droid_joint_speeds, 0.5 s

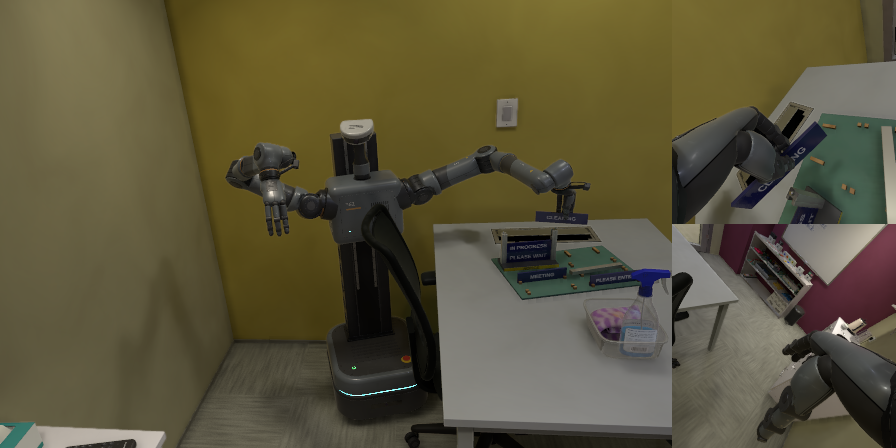R joints 22 122 14 113 114 -76 35, 481 -331 1111, 0 0 -100, 100 0 0, 96, tips 17 -13 122, 29 106 123, 6 107 125, -18 107 121. L joints -25 111 22 85 82 -115 129, 364 682 942, -1 1 -100, 76 -65 -2, 0, tips 17 -38 123, 24 -55 125, 6 -53 125, -13 -50 121. Torso joints 458. Base. Camera 1985 -307 1722, -92 9 -39, 13 99 -9

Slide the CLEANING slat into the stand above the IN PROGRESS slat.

[-0.01, 0.01, 0.01, -0.01, 0.01, 0.00, -0.01, 0.00, 0.000, 0.000, 0.000, 0.000, 0.000, 0.000, 0.000, 0.000, 0.000, 0.000, 0.000, 0.000, 0.70, 0.23, -0.80, 0.16, 0.38, -0.02, 0.33, 1.00, 0.000, 0.000, 0.000, 0.000, 0.000, 0.000, 0.000, 0.000, 0.000, 0.000, 0.000, 0.000, -0.003, 0.000, 0.000, 0.000]
